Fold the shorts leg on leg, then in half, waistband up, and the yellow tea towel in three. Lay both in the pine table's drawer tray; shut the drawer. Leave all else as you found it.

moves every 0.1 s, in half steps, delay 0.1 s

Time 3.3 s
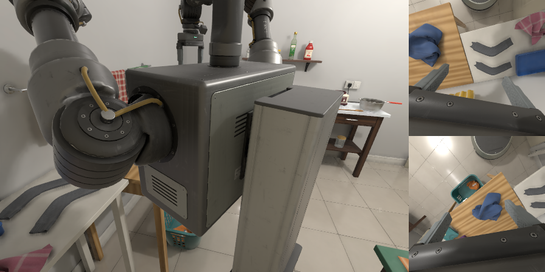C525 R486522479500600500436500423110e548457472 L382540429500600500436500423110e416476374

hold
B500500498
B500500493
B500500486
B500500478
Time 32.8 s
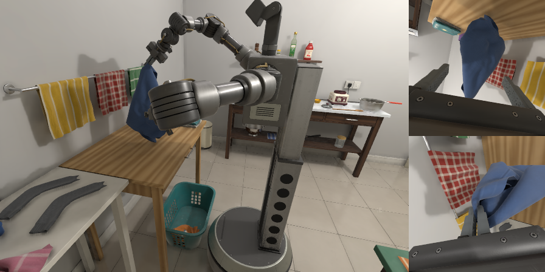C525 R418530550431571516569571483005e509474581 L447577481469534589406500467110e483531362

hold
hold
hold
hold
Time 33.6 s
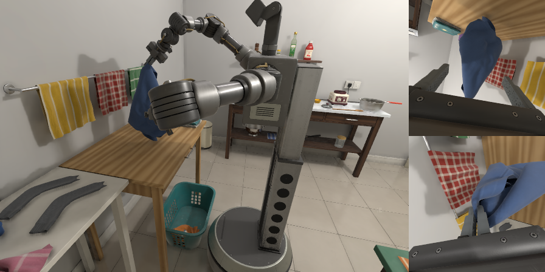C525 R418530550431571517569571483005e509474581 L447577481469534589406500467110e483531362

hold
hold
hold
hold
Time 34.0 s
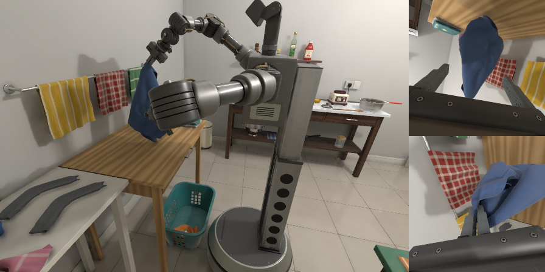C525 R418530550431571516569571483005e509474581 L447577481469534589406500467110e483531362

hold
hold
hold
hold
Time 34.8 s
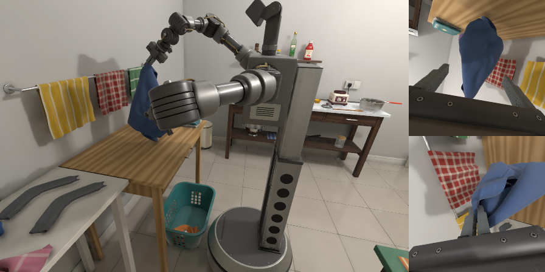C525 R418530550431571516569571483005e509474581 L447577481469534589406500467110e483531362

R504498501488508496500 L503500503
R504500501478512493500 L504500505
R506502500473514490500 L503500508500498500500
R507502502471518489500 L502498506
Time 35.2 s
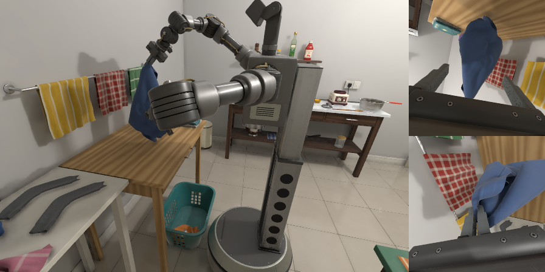C525 R418530550434574514570567475005e509475581 L447577481469534589406500467110e483531362

R507500502471518489500 L504498507
R506500500468518488500e498506507 L504498507
R506500498468518488500 L504500507500498500500
R506500500468518488500 L504500507
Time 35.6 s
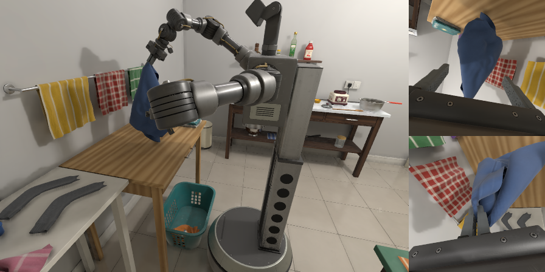C525 R419530551442581506571554454005e508477583 L448577483468534588406500466110e482531363

R506500500469518490500 L504500507
R506500500469518490500 L503498509
R506500500470516487500 L503498509500498500500
R506500500470516487500 L505500509
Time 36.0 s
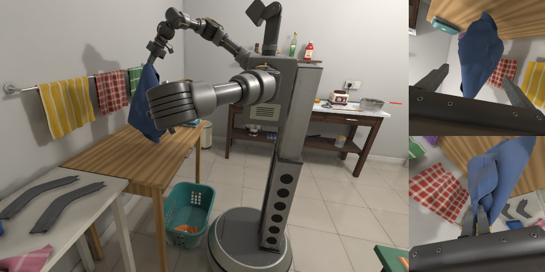C525 R420531550449586495568536436005e507479586 L448577484468534588406500466110e481532364

R506498500471518489500 L505500509
R506498498469518490500 L505498509
R506498500468518488500 L503498509
R506498500468516488500e501508516 L505500509500498500500
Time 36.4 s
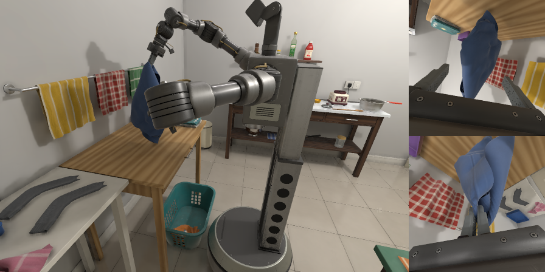C525 R421531550455588482561516423005e507482589 L449577486467534588406500465110e480532366

R506498500470518487500 L506500511
R506498500474520486500 L506500511
R506498500475522483500e498504501 L505498509500498500500
R505498502479522482500 L503500509
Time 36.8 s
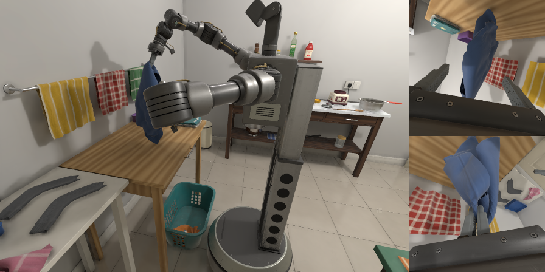C525 R422531550461587470551494414005e507484591 L450577488466535588407500464110e479532367

R505496502479522482500e499494492 L503500509500498500500
R507498502478524480500 L506500511500498500500
R509498501478524480500e499498496 L506500513
R507498502481524481500e499498496 L506498513500498500500
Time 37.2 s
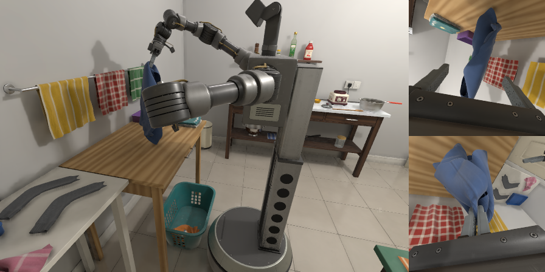C525 R423531551467587463535475410005e506484590 L451577490465535587407500462110e477533369

R506496504481524481500 L506498513500496500500
R505498502479522482500 L506500513
R507498502478522480500e497508503 L506500513
R507498502478524480500 L505500513500498500500
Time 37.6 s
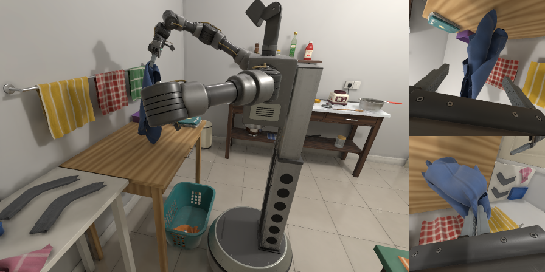C525 R424531551472586456516459410005e505485589 L452577493463535586408500461110e475533372

R506496504481524481500 L505498513
R505496502484518484500 L506500511501498502500
R504496501488514489500 L505500509
R502498499492508494500 L503500503500498500500
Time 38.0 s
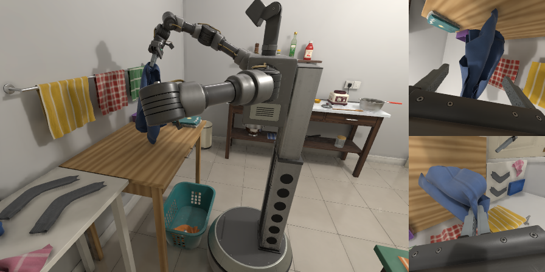C525 R425530552476583449496447415005e505486589 L452577495462534586409500460110e474534374

Le497490503
hold
hold
hold
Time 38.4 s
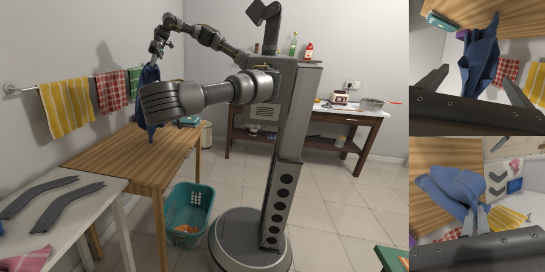C525 R425530552477582447492444417005e504487590 L453577496461534586409500459110e473533375

hold
hold
R502496499
hold
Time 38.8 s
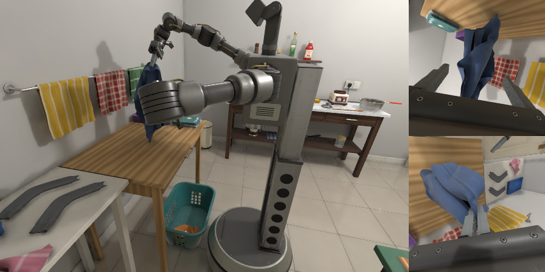C525 R425530552477582447492444417005e504487590 L453577496461534586409500459110e473533375

hold
hold
hold
hold
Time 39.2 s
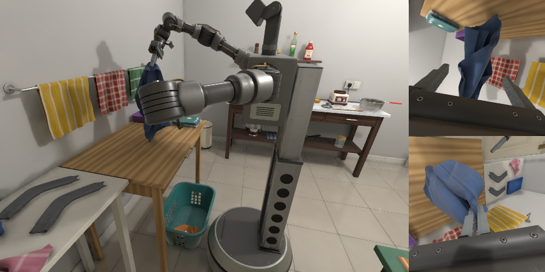C525 R425530552477582447492444417005e504487590 L453577496461534586409500459110e473533375

hold
hold
hold
hold
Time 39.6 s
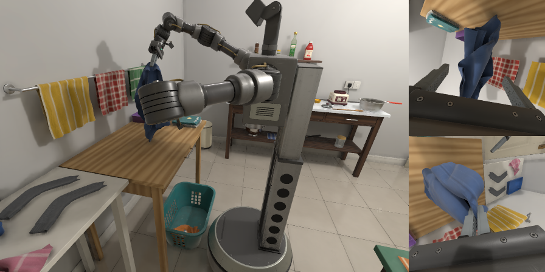C525 R425530552477582447492444417005e504487590 L453577496461534586409500459110e473533375

hold
hold
hold
hold
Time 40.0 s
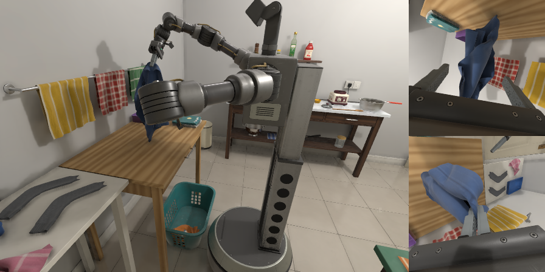C525 R425530552477582447492444417005e504487590 L453577496461534586409500459110e473533375

hold
hold
hold
hold
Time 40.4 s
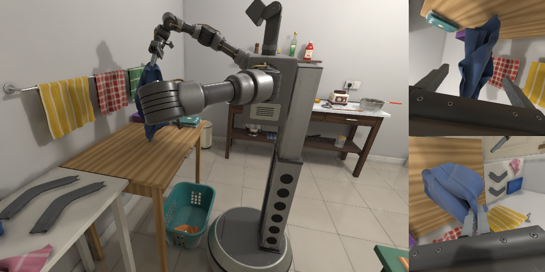C525 R425530552477582447492444417005e504487590 L453577496461534586409500459110e473533375

hold
hold
hold
hold
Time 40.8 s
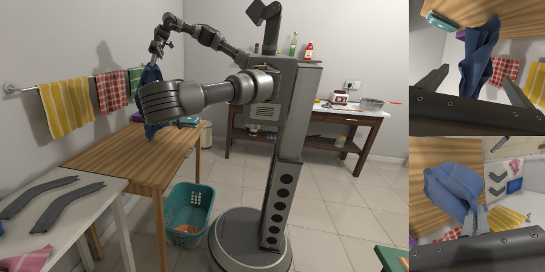C525 R425530552477582447492444417005e504487590 L453577496461534586409500459110e473533375

hold
hold
hold
hold
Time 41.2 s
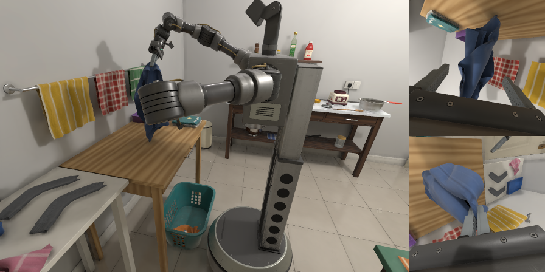C525 R425530552477582447492444417005e504487590 L453577496461534586409500459110e473533375

hold
hold
hold
hold
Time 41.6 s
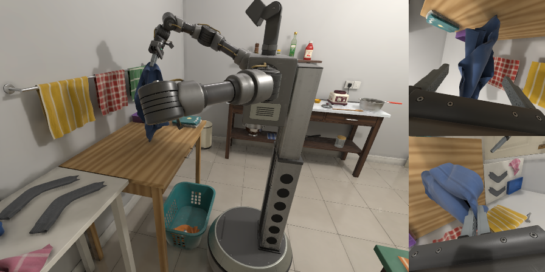C525 R425530552477582447492444417005e504487590 L453577496461534586409500459110e473533375

hold
hold
hold
hold
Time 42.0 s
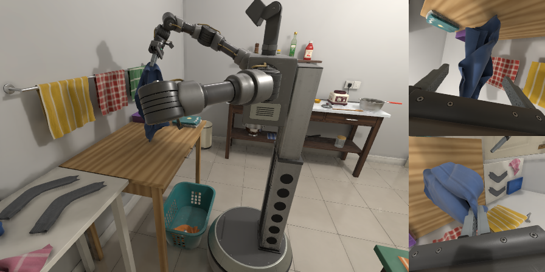C525 R425530552477582447492444417005e504487590 L453577496461534586409500459110e473533375

hold
hold
L498496518503506501460
L492492539505512502460
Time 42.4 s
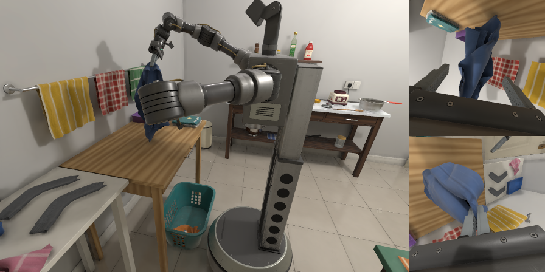C525 R425530552477582447492444417005e504487590 L453577496461534586409500459110e473533375

L488486563509518501460
L486484581511522502460
R501500502500500500500 L482480591511524502460e465504571
Re502496499 L482480591511524502471e467502577
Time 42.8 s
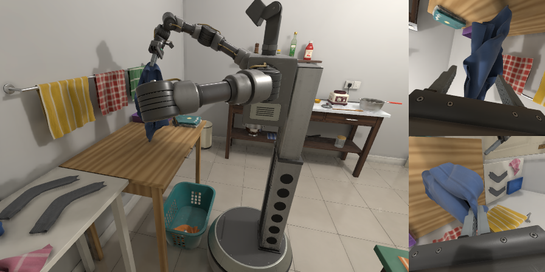C525 R425530552477582447492444417005e504487590 L451575505469530590406501467080e468535383

L482476591514524504500e470500578
L485480586512524504500e475512576
R502498499 L489484572510520503500e482512563
L490488550507514502500e488508546
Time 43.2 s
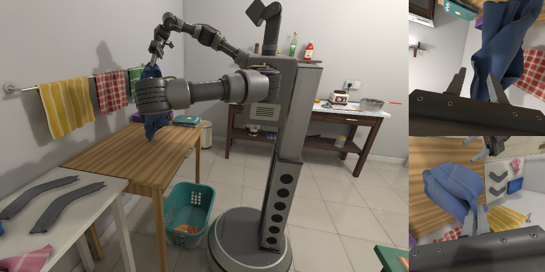C525 R425530552477582447492445417005e505487590 L447571525486521597401500486044e462535399

L495492527504508501500
hold
hold
hold
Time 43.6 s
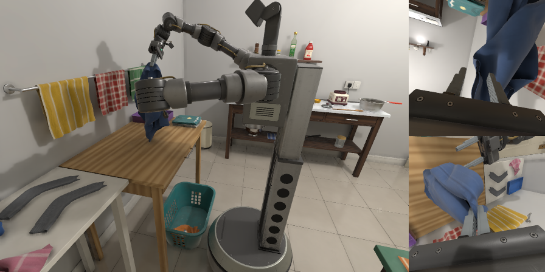C525 R425530552477582447492444417005e505487590 L445569532493518598400500493044e460536405

hold
hold
R500498500
hold
